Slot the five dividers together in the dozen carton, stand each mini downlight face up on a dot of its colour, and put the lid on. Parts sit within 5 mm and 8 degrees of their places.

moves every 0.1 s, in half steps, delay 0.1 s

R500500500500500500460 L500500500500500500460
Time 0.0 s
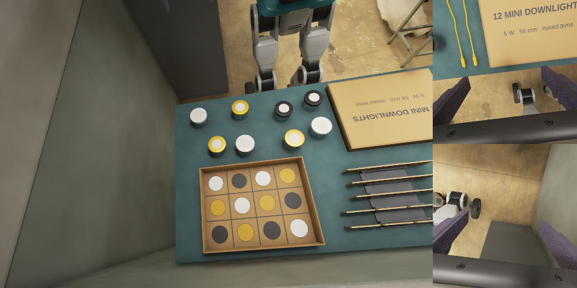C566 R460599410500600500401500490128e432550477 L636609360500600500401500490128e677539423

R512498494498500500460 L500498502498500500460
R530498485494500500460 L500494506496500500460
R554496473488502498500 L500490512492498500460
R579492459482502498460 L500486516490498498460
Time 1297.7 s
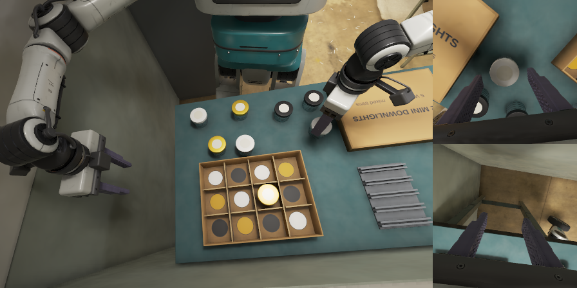C566 R416625279500600500491500600063e398566351 L556637319500600500436500423080e628551329

L530414475e527486540
L532408473e523486536
L528412476
L524424480
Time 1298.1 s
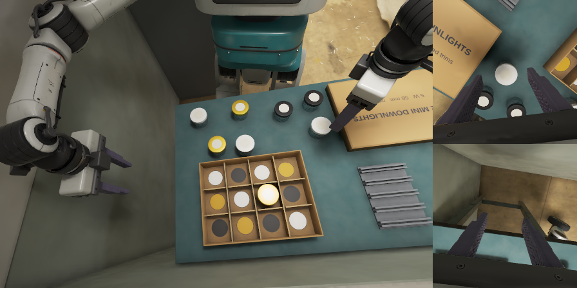C566 R416625279500600500491500600063e398566352 L562619314499600500436499423080e634548338

L520444484
L514464488
L506482494
hold
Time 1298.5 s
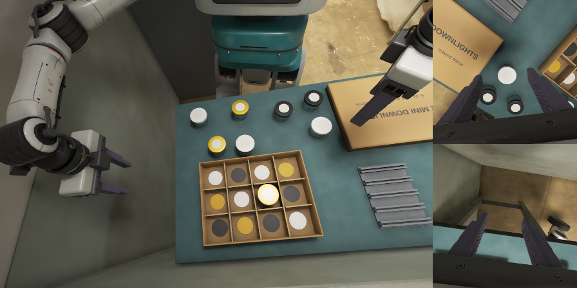C566 R416625279500600500491500600063e398566352 L566606310500600500436500423080e635546340

L500500500
hold
L498504502
L494516506
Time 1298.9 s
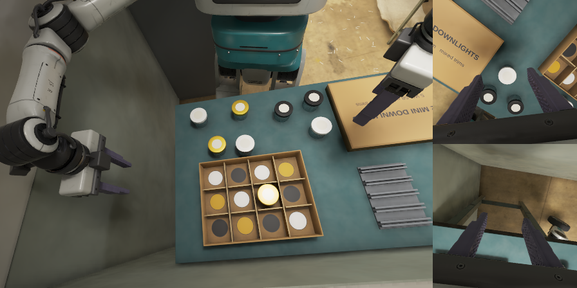C566 R416625279500600500491500600063e398566352 L566606310500600500436500423080e635546340

L488532510
L478552518
L470570525e488502480
L466586529e484500474
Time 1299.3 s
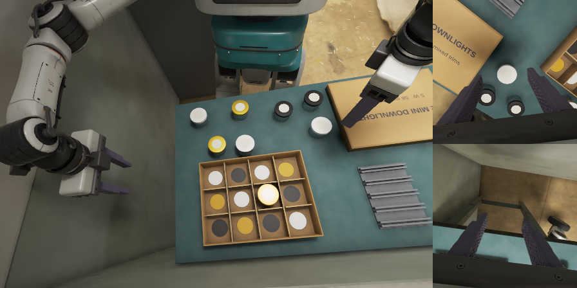C566 R416625279500600500491500600063e398566352 L563615313500600500436500423080e634547338

L464592529
L470586525
L478574518
L488556510
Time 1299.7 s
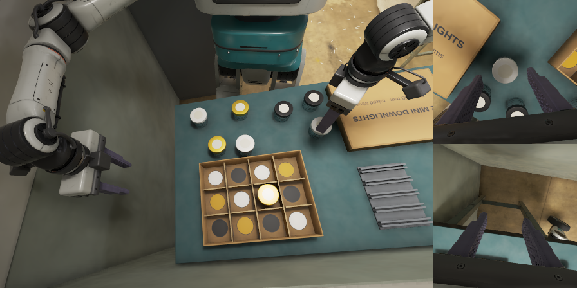C566 R416625279500600500491500600063e398566351 L556634319501600500436501423080e628548331

L494538506
L498520502
hold
hold
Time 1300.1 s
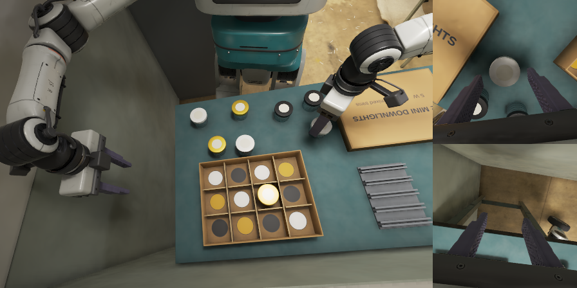C566 R416625279500600500491500600063e398566351 L555641320500600500436500423080e626551327

hold
hold
L504484496
L510466490
L518446484e523484530
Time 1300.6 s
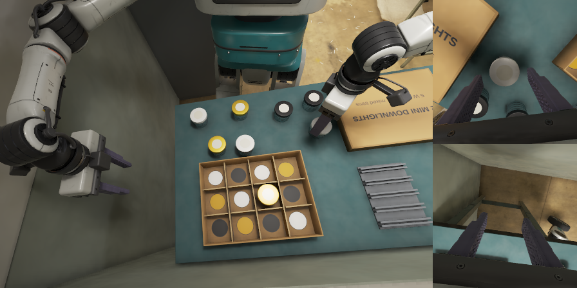C566 R416625279500600500491500600063e398566352 L555638319500600500436500423080e627551328

L524430480e529482538
L530414477500500500500e529486542
L532406475
L530412475
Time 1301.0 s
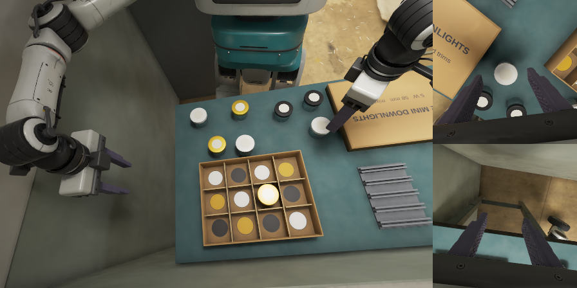C566 R416625279500600500491500600063e398566352 L561622315499600500436499423080e632548336

L526426478
L518446484
L512464490
L506482496
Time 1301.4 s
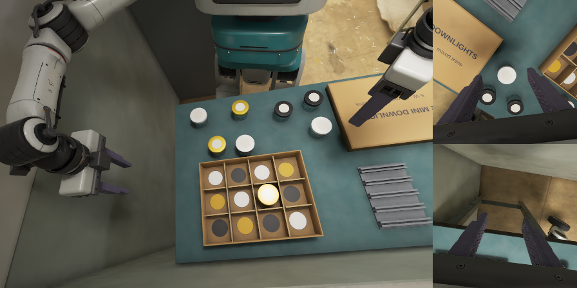C566 R416625279500600500491500600063e398566352 L566607311499600500436500423080e635547340

hold
hold
hold
L494516504
L486534510
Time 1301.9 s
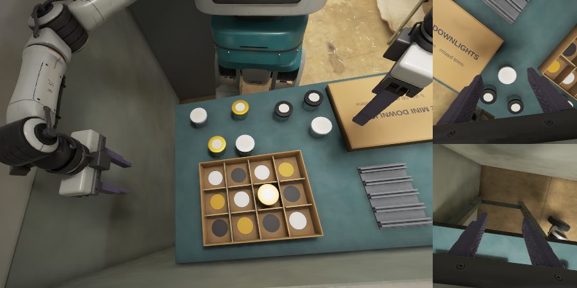C566 R416625279500600500491500600063e398566352 L566606310500600500436500423080e635546340

L478554518e492500488
L470570525e490500482
L466584529e481508470
L467592531e473510462
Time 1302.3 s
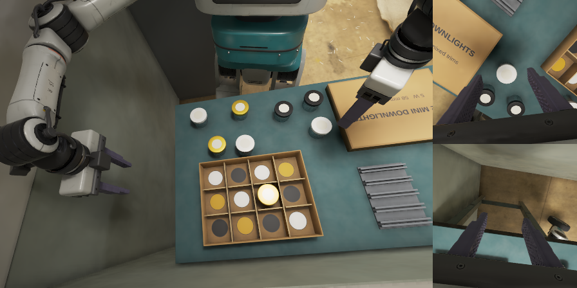C566 R416625279500600500491500600063e398566351 L562617314500600500436500423080e633546337

L472586524e475510464
L478572518
L488556510
L494540504
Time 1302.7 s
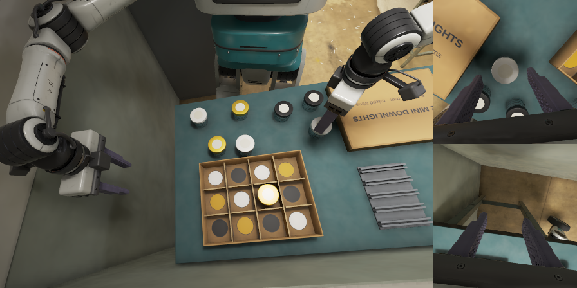C566 R416625279500600500491500600063e398566351 L556635319500600500436500423080e627548329

L498520500
hold
hold
L506484496
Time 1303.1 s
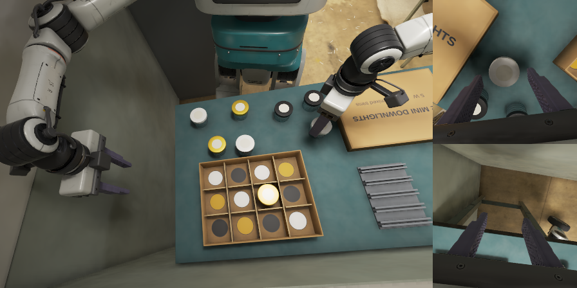C566 R416625279500600500491500600063e398566351 L555641320500600500436500423080e626550327

L512466492
L518446486
L524430482
L528414476
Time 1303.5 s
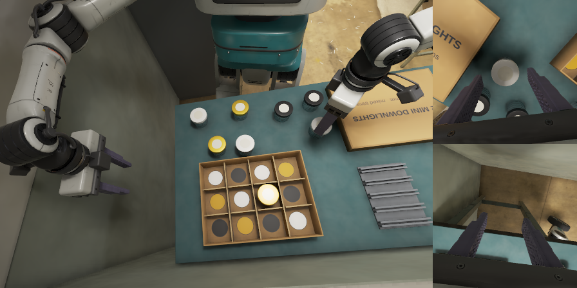C566 R416625279500600500491500600063e398566352 L557634318500600500436500423080e630550331

L532406473
L530412475
L524426480
L518446484
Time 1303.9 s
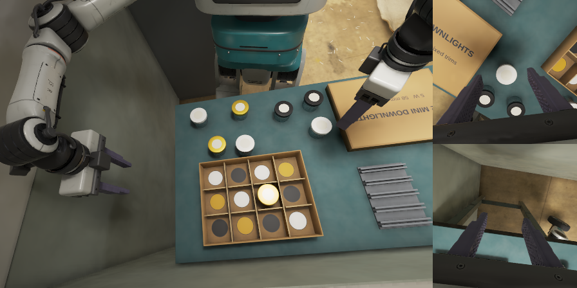C566 R416625279500600500491500600063e398566352 L564615313499600500436499423080e635548339

L512464490
L508482494
hold
L500500500
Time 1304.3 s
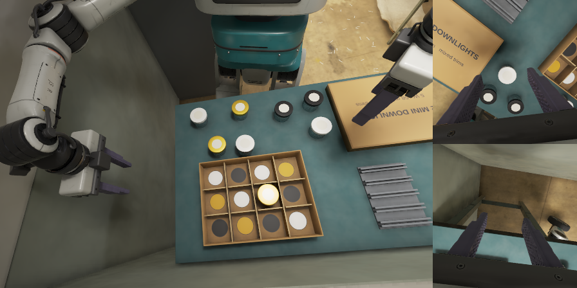C566 R416625279500600500491500600063e398566352 L566606310500600500436500423080e635547340

hold
L498502500
L494514504
L486532512
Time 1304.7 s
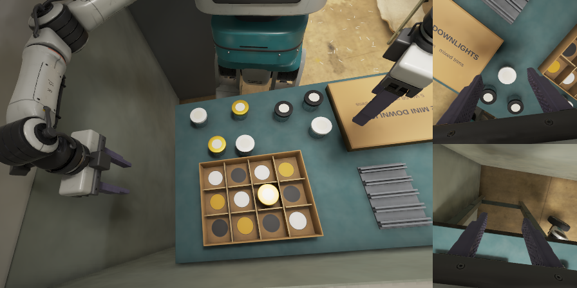C566 R416625279500600500491500600063e398566352 L566606310500600500436500423080e635547340

L478554518e494500490
L470570525e488500482
L466584529e482504472
L467592531
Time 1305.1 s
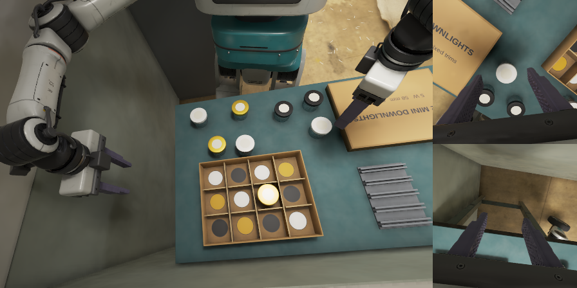C566 R416625279500600500491500600063e398566351 L561619315500600500436500423080e633547337

L470586525
L478574518
L488556510
L494538504
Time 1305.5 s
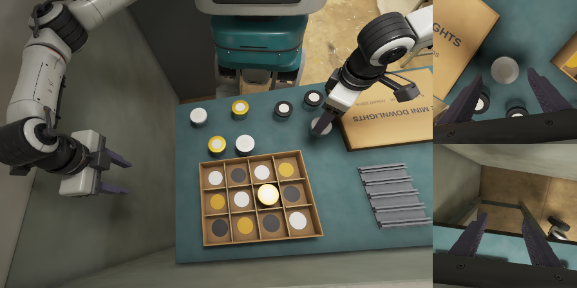C566 R416625279500600500491500600063e398566351 L555637320500600500436500423080e628550329

L498520502
hold
hold
hold
L504484494
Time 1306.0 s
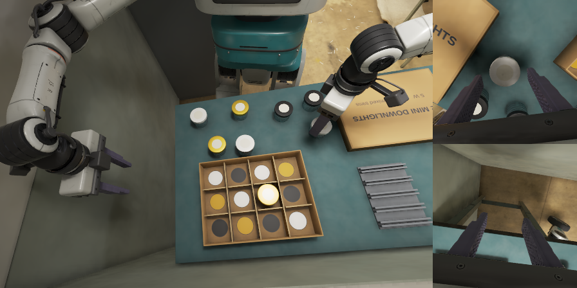C566 R416625279500600500491500600063e398566352 L555641320500600500436500423080e627552327

L510466490
L518446486e521484530
L524430482e525482536
L530414475e525486538
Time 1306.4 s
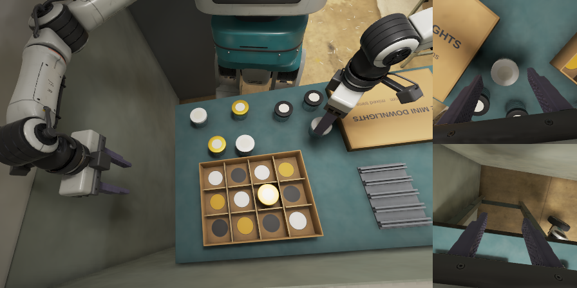C566 R416625279500600500491500600063e398566352 L557634318500600500436500423080e630550331

L532406473e521488534
L530412475e514490526
L526426480e508490518
L518446486e502488510
